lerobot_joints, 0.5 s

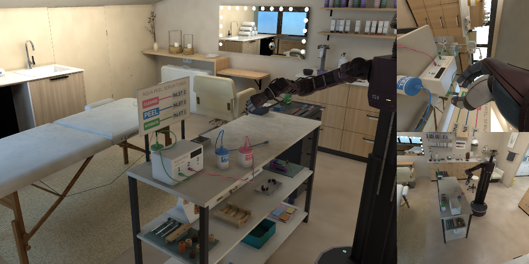R joints 18 62 -12 109 25 -63 -5, 526 -426 1177, 28 -63 -72, 94 34 7, 26, tips 12 20 105, 20 59 106, 5 58 106, -8 34 55, -18 33 50. Torso joints 878. Base. Camera 1599 916 1713, -47 -81 -35, -86 51 0
{"j1.pos": 17.6, "j2.pos": 61.7, "j3.pos": -12.4, "j4.pos": 109.1, "j5.pos": 24.7, "j6.pos": -63.3, "j7.pos": -5.3, "grip.pos": 32, "thumb_x.pos": 12.2, "thumb_y.pos": 20.1, "thumb_z.pos": 104.8, "index_x.pos": 20.4, "index_y.pos": 58.8, "index_z.pos": 105.5, "middle_x.pos": 5.3, "middle_y.pos": 58.4, "middle_z.pos": 105.6, "ring_x.pos": -8.3, "ring_y.pos": 33.7, "ring_z.pos": 55.4, "little_x.pos": -18.0, "little_y.pos": 33.0, "little_z.pos": 50.1, "t1.pos": 878.0, "forward.pos": 0.0, "left.pos": 0.0, "turn_left.pos": 0.0}

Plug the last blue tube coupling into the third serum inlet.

{"j1.pos": -26.7, "j2.pos": 74.6, "j3.pos": 19.1, "j4.pos": 113.4, "j5.pos": 65.6, "j6.pos": -43.2, "j7.pos": -27.9, "grip.pos": 32, "thumb_x.pos": 12.3, "thumb_y.pos": 20.2, "thumb_z.pos": 104.8, "index_x.pos": 20.4, "index_y.pos": 59.5, "index_z.pos": 105.5, "middle_x.pos": 5.3, "middle_y.pos": 58.4, "middle_z.pos": 105.6, "ring_x.pos": -8.3, "ring_y.pos": 34.0, "ring_z.pos": 54.6, "little_x.pos": -17.6, "little_y.pos": 33.1, "little_z.pos": 49.7, "t1.pos": 876.9, "forward.pos": 0.1, "left.pos": -0.1, "turn_left.pos": 0.0}
